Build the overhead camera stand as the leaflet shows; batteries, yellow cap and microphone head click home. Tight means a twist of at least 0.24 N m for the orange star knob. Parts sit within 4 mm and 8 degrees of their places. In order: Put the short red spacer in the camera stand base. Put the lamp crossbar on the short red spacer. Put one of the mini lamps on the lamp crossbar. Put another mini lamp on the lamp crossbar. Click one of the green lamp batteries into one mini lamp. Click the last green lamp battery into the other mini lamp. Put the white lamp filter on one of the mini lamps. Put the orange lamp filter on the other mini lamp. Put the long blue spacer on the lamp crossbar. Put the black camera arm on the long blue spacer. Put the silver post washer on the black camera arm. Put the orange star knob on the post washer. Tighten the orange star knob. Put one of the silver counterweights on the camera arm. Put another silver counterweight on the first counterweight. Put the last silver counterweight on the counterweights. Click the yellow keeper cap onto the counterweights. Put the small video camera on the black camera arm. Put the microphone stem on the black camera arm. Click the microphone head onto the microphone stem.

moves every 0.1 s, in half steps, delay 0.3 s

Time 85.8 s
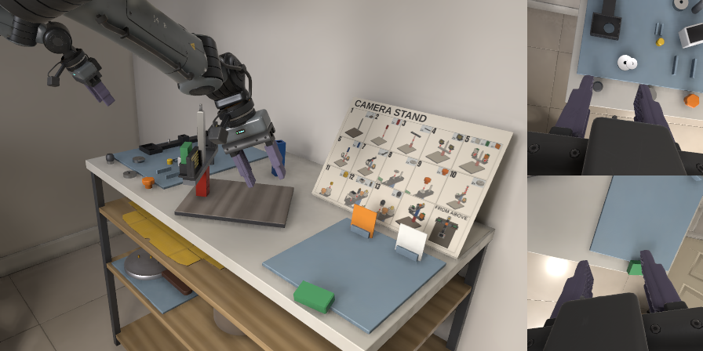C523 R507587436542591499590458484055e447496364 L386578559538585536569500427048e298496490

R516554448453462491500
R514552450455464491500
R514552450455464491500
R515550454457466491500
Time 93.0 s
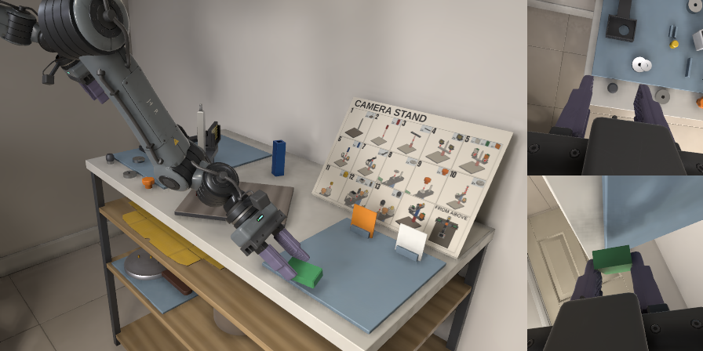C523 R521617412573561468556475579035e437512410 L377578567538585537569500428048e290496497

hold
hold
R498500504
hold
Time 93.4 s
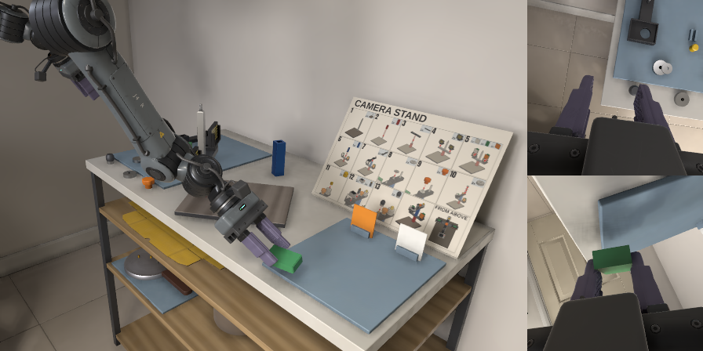C523 R515617421573561469555475580035e431512417 L370578574538585537570500428048e283495503

hold
R498486502506504501500
R495470507514508502500
R493448511524514501500
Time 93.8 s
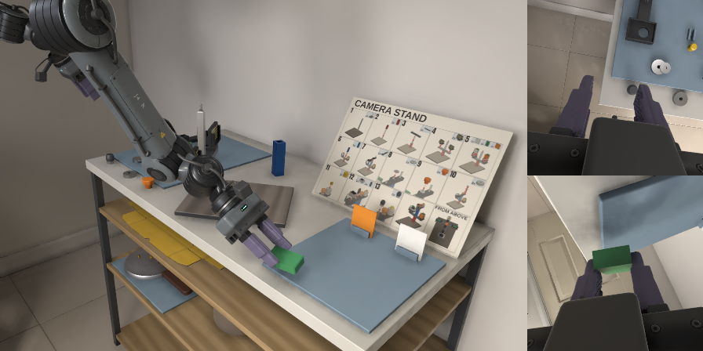C523 R515617420573561469555475580035e431512416 L370578573538585537570500428048e283496503

R492428517534520502500
R490408521543526505500
R489394525547530505500
R487386530549532505500
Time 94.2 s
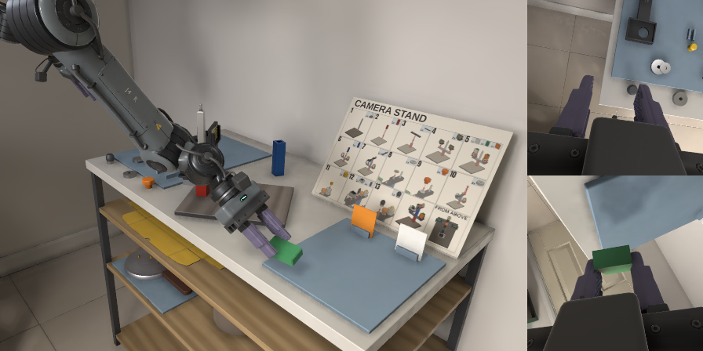C523 R514611421570565471560467573035e426511407 L370578573538585537570500428048e283496503

R485384530549534507500e430486484
R487382526547536507500e430492508
R487382528545538507500e435500530
R485382530543540505500e443508549
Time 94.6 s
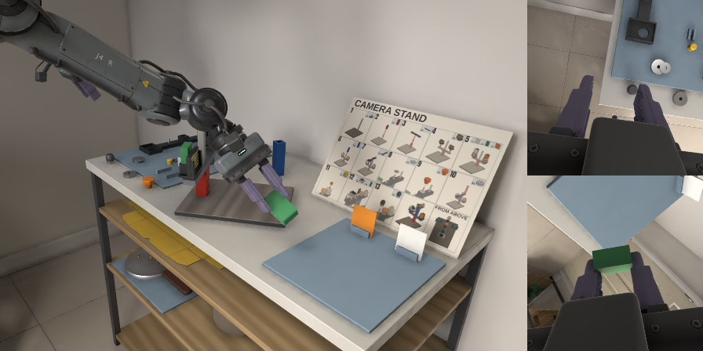C523 R511588427562576481575450543035e412506394 L370578573538585537570500428048e283496503

R484386534543542505500e453512566
R479396547541544505500e476512553
R475412561539544504500e516506502
R473442565531538505500e560496443
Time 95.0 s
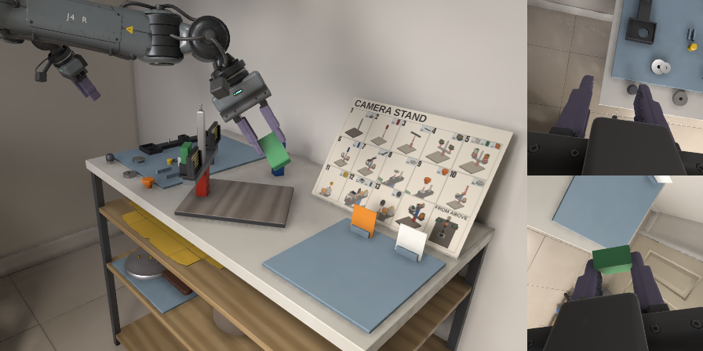C523 R508562433554584492584446502035e398505399 L370578573538585537570500428048e283496503

R475472559523528503500e599486412
R475484559519524504500e629476409
R471488560519524504500e655460414
R472492557516524502500e669444432
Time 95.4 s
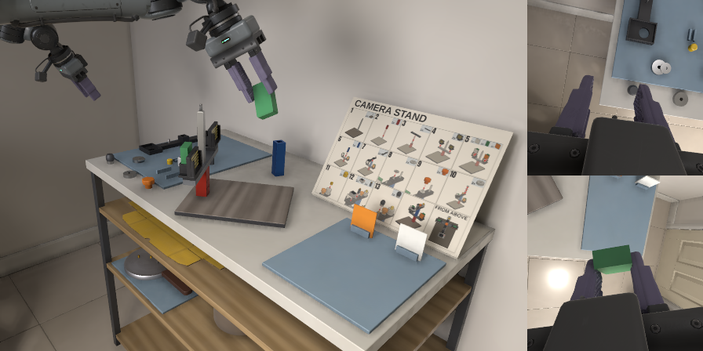C523 R502543444550587500580454461035e400506399 L370578573538585537570500428048e283495503

R472500557514522502500e667440465
R471502560514522502500e649446499
R469500562514522502500
R467500568514524500500
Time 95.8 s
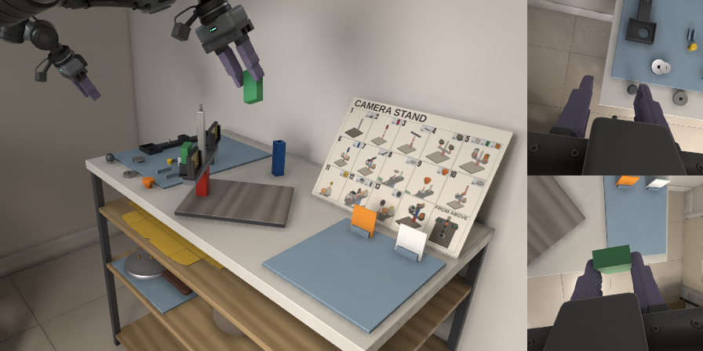C523 R496540457549587503571462441035e433497380 L370578573538585537570500428048e283495503

R464500575516528500500
R463500579518530498500
R458504587518532498500
R456504596518534496500
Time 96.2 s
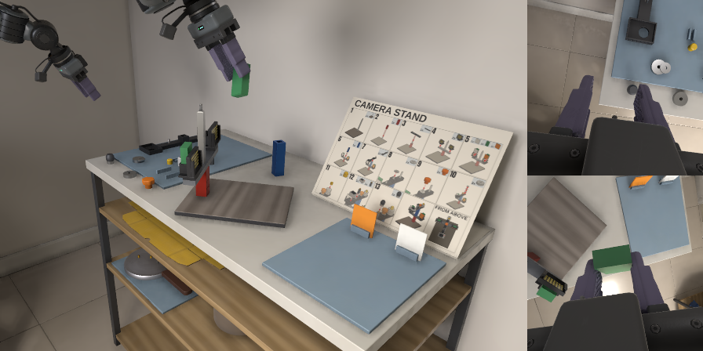C523 R489540470549587504560469426035e465485384 L370578573538585537570500428048e283495503

R453514602521538494500
R453528604523542489500
R455548598521542488500
R458566591521540488500
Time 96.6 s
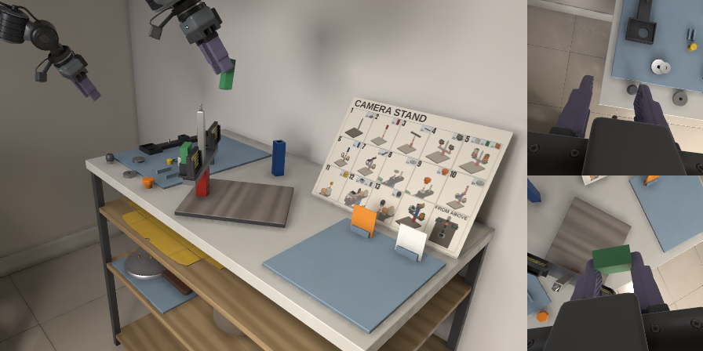C523 R480540489552585503539479411035e478485404 L370578573538585537570500428048e283495503

R463578579523538487500
R467584568523536487500
R472578556519528488500
R477568543515522490500
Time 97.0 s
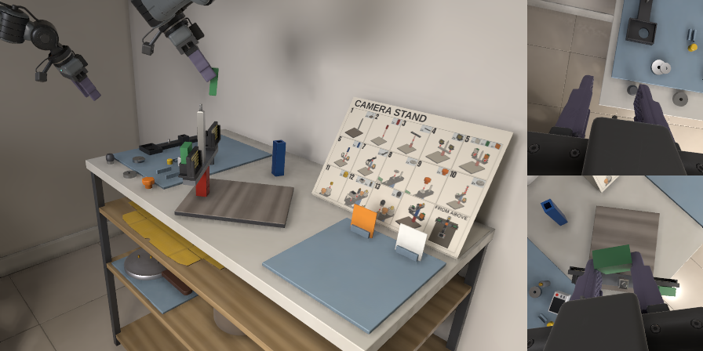C523 R470551510560580498508492401035e477491433 L370578573538585537570500428048e283495503

R489560525509514493500
R499552512
R504542504
R502532500
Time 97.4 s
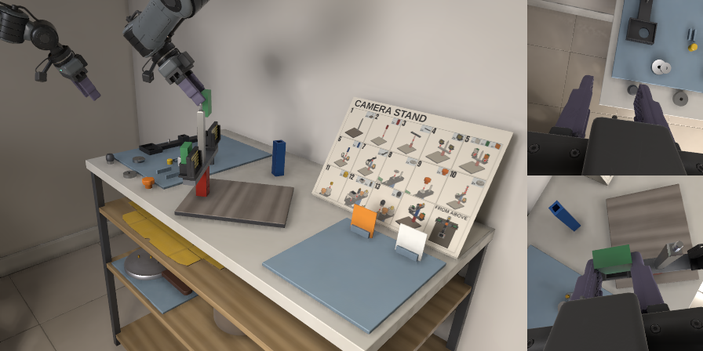C523 R464568523567574494485506401035e466497452 L370578573538585537570500428048e283495503

R500516500
R500504502
hold
R500500500
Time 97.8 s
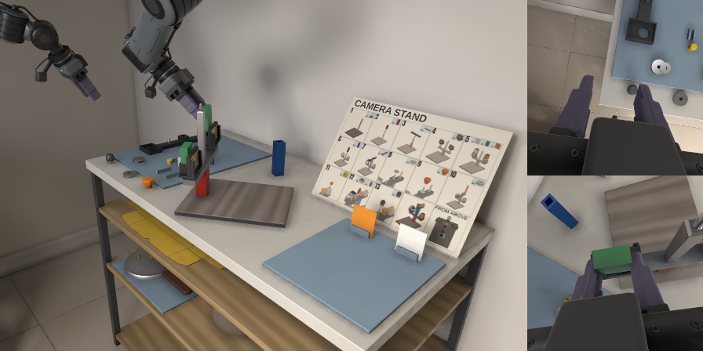C523 R464577525568573494482508402035e459501454 L370578573538585537570500428048e283495503

hold
R504504498
R506506499500500502500
R508508499500498502500
R506508499
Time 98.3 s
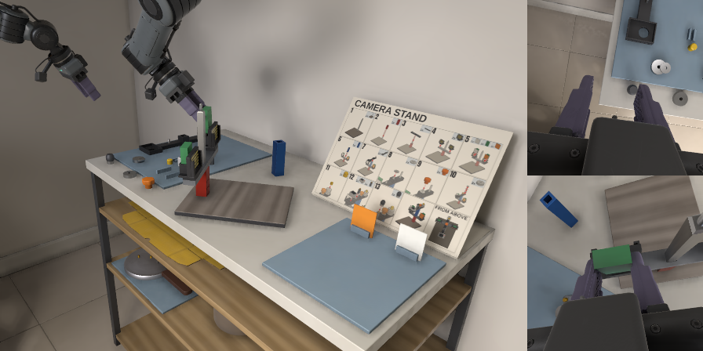C523 R464578525567574494483508402035e459501454 L370578573538585537570500428048e283495503

R502510500
R500510502
R500510504498500500500
R500510504494500501500
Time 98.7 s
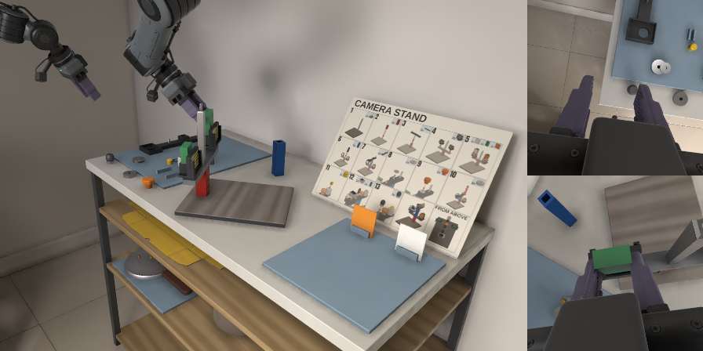C523 R466580525567574495483508402035e458501453 L370578573538585537570500428048e283495503

R501510506492500501500
R501508506492500501500
R501508506492500501500
R501506506492500503500
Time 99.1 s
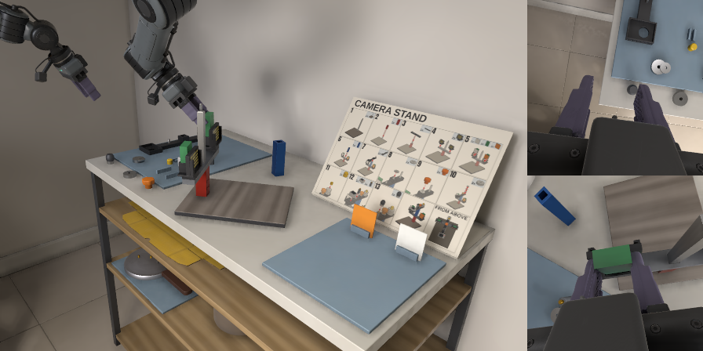C523 R466582526567574493483506402035e456502454 L370578573538585537570500428048e283495503

R501508506492500503500
R501508506492500501500
R499508506490500501500
R501508506490500501500
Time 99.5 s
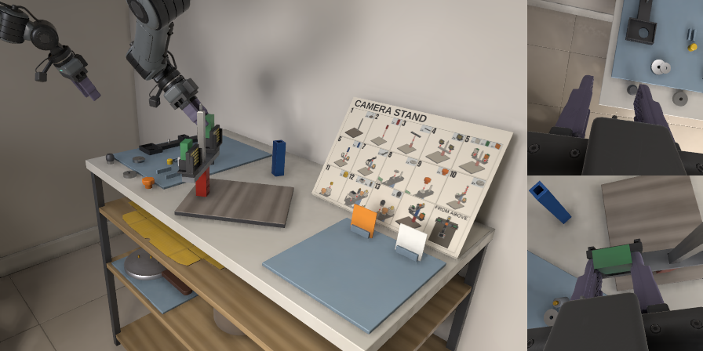C523 R466584527566574489483500401035e453503457 L370578573538585537570500428048e283495503

R500508504492500503500
R500510504494500503500
R500512502496500500500
R500514500498500500500
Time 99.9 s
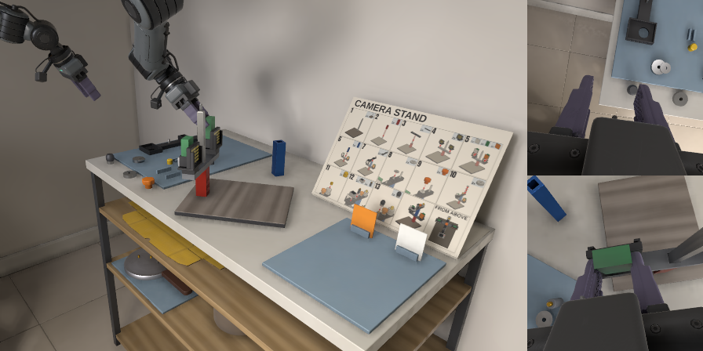C523 R466585528565574483483492402035e449503461 L370578573538585537570500428048e283495503

R500512500
R502514498
R502516498
R502516496
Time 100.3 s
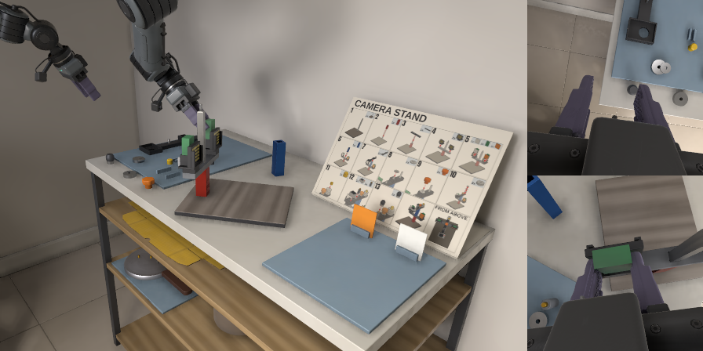C523 R466587529565574480483489402035e446503463 L370578573538585537570500428048e283495503

R502518496
R502514498
R502510498498500500500
hold
